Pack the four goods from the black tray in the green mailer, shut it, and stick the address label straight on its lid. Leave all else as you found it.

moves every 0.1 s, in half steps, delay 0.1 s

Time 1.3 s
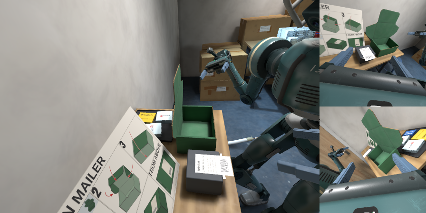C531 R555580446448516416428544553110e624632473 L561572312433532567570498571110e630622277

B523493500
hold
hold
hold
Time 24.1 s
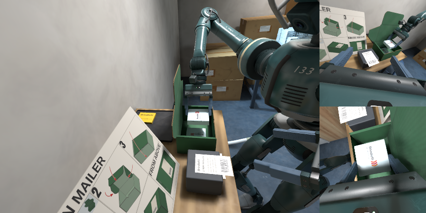C531 R528603395489585448402500520086e557520484 L550572313433532567570498571110e619622279

R491564492499500501500e460530478
R498560493e465528482
R501548496e474522485
R501536499
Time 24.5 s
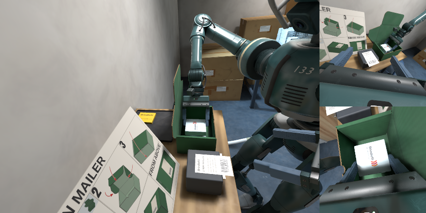C531 R526617393489585448402500520086e549526479 L550572313433532567570498571110e619622279

R500528500500500500510
R500516500e491514498
R500508500e496512504
Re499506504
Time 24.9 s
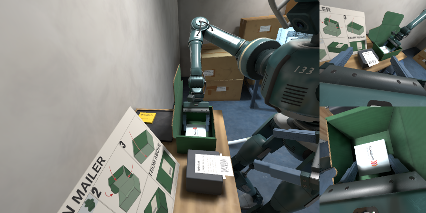C531 R526623393489585448402499520086e546528477 L550572313433532567570498571110e619622279

hold
hold
hold
hold
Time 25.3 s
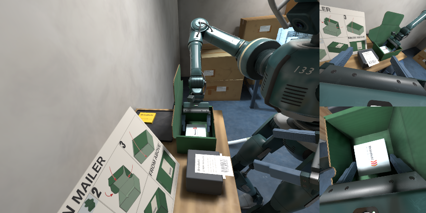C531 R526624393489585448402500520096e546529478 L550572313433532567570498571110e619622279

R500484500
R499464501
R503434503500498500500
R510416509501496499500
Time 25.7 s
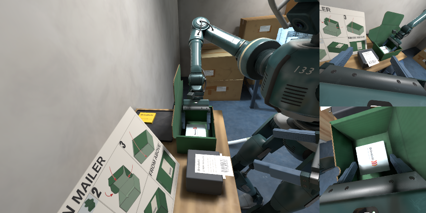C531 R526619393489585448402500520096e548528479 L550572313433532567570498571110e619622279

R531414528503494497500
R550426552505494494503
R557440572508496491500
R553452585513500488500
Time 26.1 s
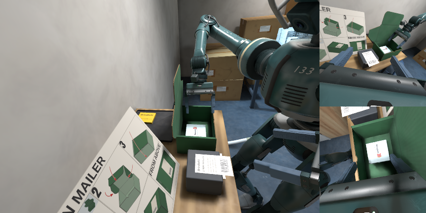C531 R533602401493586450402502517099e559527492 L550572313433531567570498571110e619622279

R545468596518504486500
R533480607519510485500e573566565
R520492614519512485500e564584557
R507500616519510485504e554592545
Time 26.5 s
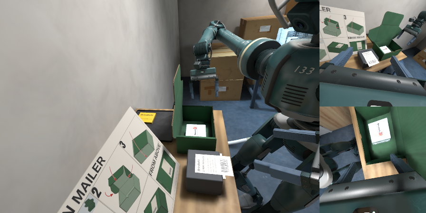C531 R541595421500591459403510522099e576537507 L550572313433531567570498571110e619622279

R493510614516504488500
R475514609512500492504
R451516598507498498500
R429514584504498501500
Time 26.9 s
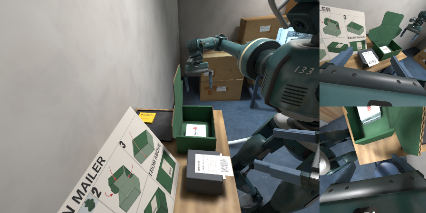C531 R538597444506594467404515525105e585557515 L550572313433531567570498571110e619622279

R409510566504500504500
R395506549503502508500
R389502532501502511500
R385500518499502513504e441426464
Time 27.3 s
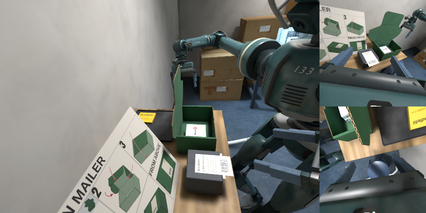C531 R520598456503595468404511524105e583552514 L550572313433532567570498571110e619622279

R382502500495502514500
R383506482491500516505
R387514464488496516500
R395524452488496513500
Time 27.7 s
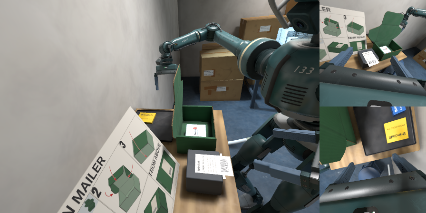C531 R497599454494593463403503523110e570539505 L550572313433532567570498571110e619622279

R403538446489498509500
R409550446492500506500
R416560450495502503500e422518431
R425564458496504502500
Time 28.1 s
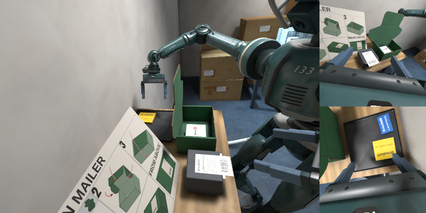C531 R478606443491590456402500521110e554538493 L550572313433532567570498571110e619622279

R446556471499504501500
R468542485
R484524494501502501500e485506481
hold
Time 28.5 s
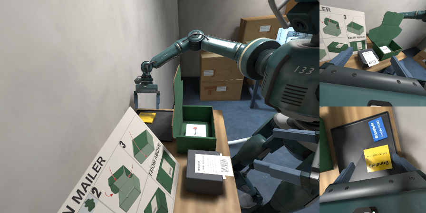C531 R468616438490589455403500522110e543543482 L550572313433532567570498571110e619622279

hold
hold
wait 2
R500504500e500504500 L500504500e499506499
R500518500e500518500 L500518500e499518499
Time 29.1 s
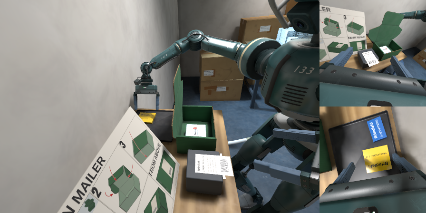C531 R468617438489589456403500523110e542543481 L550572313433532567570498571110e619622279

R500534500e500532500 L500534500e499534499
R500542500e500542500 L500542500e500542497
R499536499e500538500 L500536500e500538497
R499522499e500524500 L500522500e499524499
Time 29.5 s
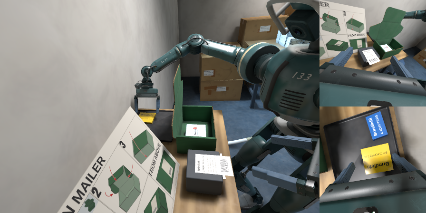C531 R468623438489589456403500523110e542549481 L550578313433532567570498571110e619628279

R500508500
hold
hold
hold
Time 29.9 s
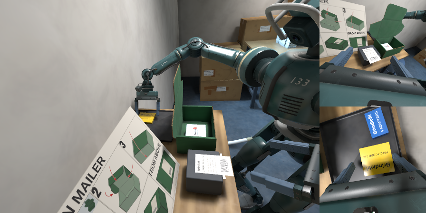C531 R468625438489589456403500523110e542552481 L550580313433532567570498571110e619631279

R493506502499502499500e492498488
R485510502e487494475
R485514502e484492470
R490518502e487492472
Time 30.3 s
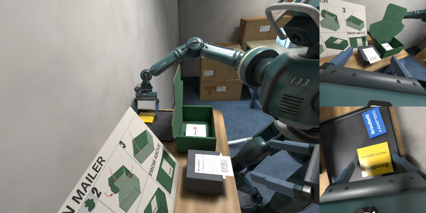C531 R466627438490589455403500523110e541551479 L550581313433532567570498571110e619631279

R496518502e490496481
R497514500e495498488
R500510500
hold
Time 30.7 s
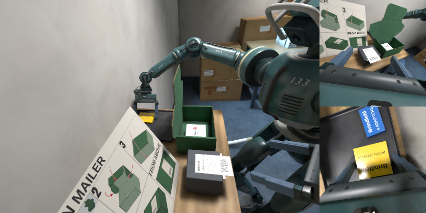C531 R465630438489589456403500523110e539550474 L550581313433532567570498571110e619631279

hold
R500502500500502500497
hold
R501502501501500499497
hold
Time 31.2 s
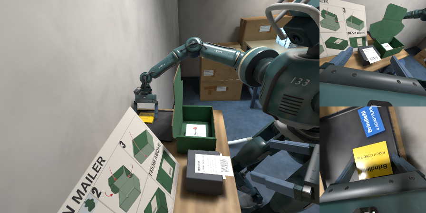C531 R465630438489589456403500524107e539550474 L550581313433532567570498571110e619631279

R500502500500500500497
hold
R501500499499500499497
hold
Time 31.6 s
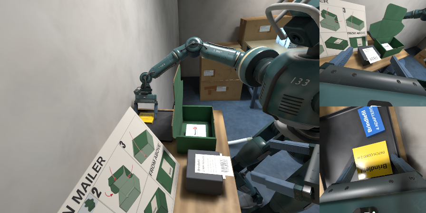C531 R465630438489589456403499524102e539550474 L550581313433532567570498571110e619631279

R500502500501500499497
R500502500
R500502500500500500497
hold
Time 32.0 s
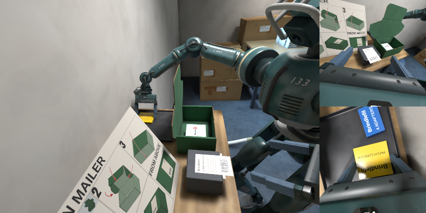C531 R465630438489589456403500524096e539550474 L550581313433532567570498571110e619631279

hold
hold
R500502500500500500497
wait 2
R500496500 L500496500
R500484500e500484500 L500482500e500482500
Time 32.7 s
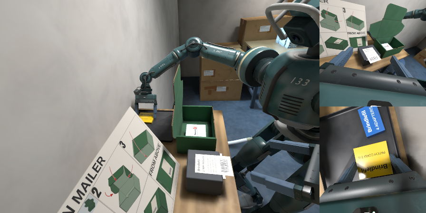C531 R465630438489589456403500524093e539550474 L550581313433532567570498571110e619631279

R500466500e499466499 L500466500e501466501
R500456500e499456499 L500458500e503456503
R500462500e499462499 L500464500e503462503
R500476500e499476499 L500478500e501476501
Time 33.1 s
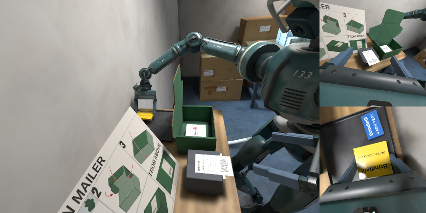C531 R465623438489589456403500524093e539544474 L550573313433532567570498571110e619625279

Re499492499 L500492500e501492501
hold
hold
R503484503
R510468506499498501500
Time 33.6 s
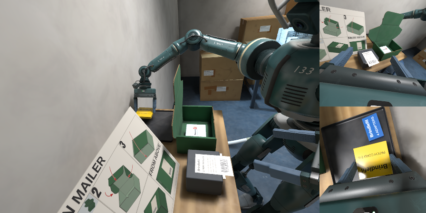C531 R465621438489589456403500524093e539541474 L550572313433532567570498571110e619622279

R530448521496496502500
R550440537493496505500
R567446551492494506500
R580462558493492505500
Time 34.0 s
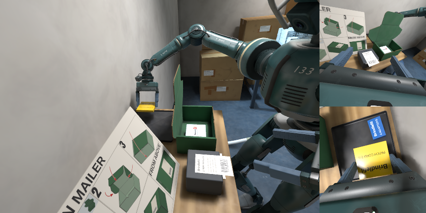C531 R471612443488588453402499522093e545535481 L550572313433532567570498571110e619622279

R589474560496492502500
R591478557499494501500
R594478557503496497500
R597478554508496491500
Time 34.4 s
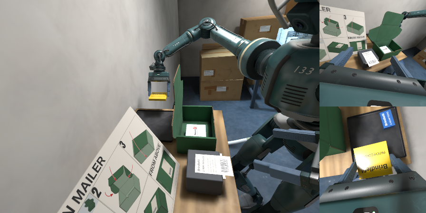C531 R488605455488586450402497518093e563531498 L550572313433531567570498571110e619622279

R601478546515496486500
R606478538519498485500e577466515
R610478523520496486500e577452501
R611482507521494489500
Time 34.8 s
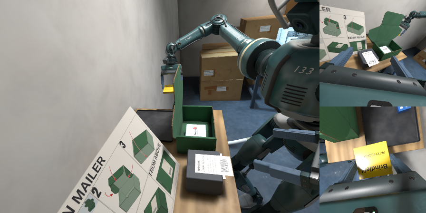C531 R509601464495590457401502515093e581528506 L550572313433531567570498571110e619622279

R608488486518492492500
R603490468512492495500
R587492444507490498500e550460480
R567494421501490501500e529468480
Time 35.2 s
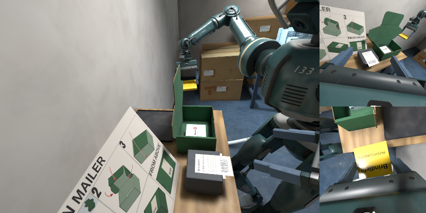C531 R531598462501594467401505511093e596519504 L550572313433532567570498571110e619622279

R545494404495492503500e502480486
R526494395489498504500e482488490
R509494390485508502500
R496496387483516501500
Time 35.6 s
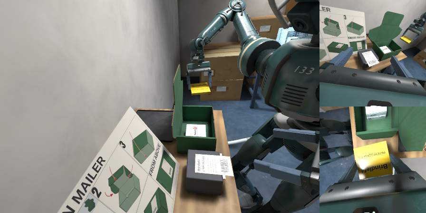C531 R541596443501594465400503505093e598514501 L550572313433532567570498571110e619622279

R485496388483522498500
R476500391486524498500
R465506394492518501500e412480446
R457512398496510504500e402494442
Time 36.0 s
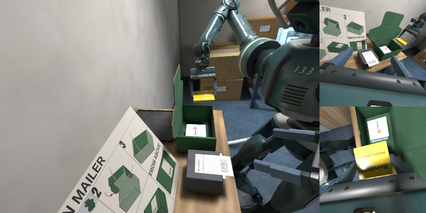C531 R540596420496589455402504518093e585509493 L550572313433532567570498571110e619622279

R452518404498502506500e398504437
R454520411500496506500e405510435
R463516430e428516452
R473510455e453518472
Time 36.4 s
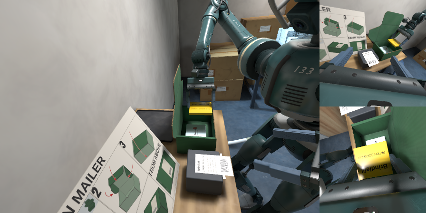C531 R531599400492589455402501521093e566508479 L550572313433532567570498571110e619622279

R485504478499500501500e475512489
Re491506498
hold
hold
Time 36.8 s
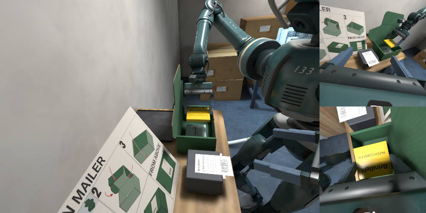C531 R528601394491589455402501520093e559511476 L550572313433532567570498571110e619622279

R494514498e487510499
R488530495e471522496
R484548491e460534491
R487556488e457540488
